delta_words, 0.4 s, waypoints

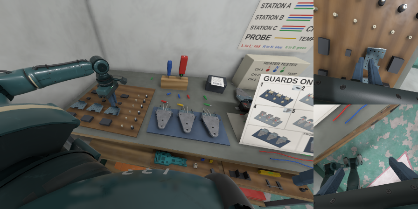R 434 341 36, 0 100 0, 87 0 -49, 110. L -234 383 426, 1 100 1, -17 1 -98, 12. Base. Head 29 43. Camera 450, 0 68 73, 100 0 0

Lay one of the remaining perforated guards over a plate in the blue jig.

R right 0 L left 6 down 12 away 2 tipaway 1 cw 2 B500500500
